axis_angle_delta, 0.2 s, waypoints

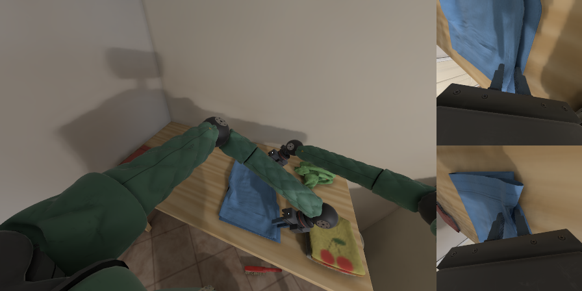R 835 -108 826, -4 57 -82, 6 -82 -57, 23. L 492 -168 824, 4 58 -82, -5 -81 -58, 22. Base. Camera 148 15 1552, 73 19 -66, 25 -97 -1

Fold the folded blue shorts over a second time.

right position: -0.1 -0.6 1.0; rotation: 0.99 0.16 -0.03 0.2; gripper: 3.1
left position: -0.1 -0.6 1.0; rotation: 0.13 0.99 0.01 0.3; gripper: 3.1
base: 0.0 0.0 0.0
